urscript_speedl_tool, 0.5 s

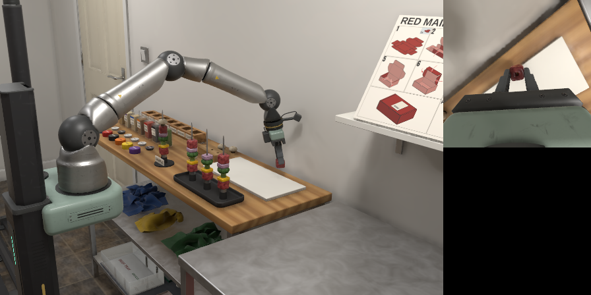R 215 581 1634, 21 98 1, 5 0 -100, 29. Base. Camera 1532, 0 31 95, 100 0 0

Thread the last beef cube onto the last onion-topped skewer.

speedl(in_tool([-0.141, 0.069, -0.194, 0.08, 0.00, -0.36]), a=5)
rq_move(193)
set_base([0.000, 0.000, 0.000])
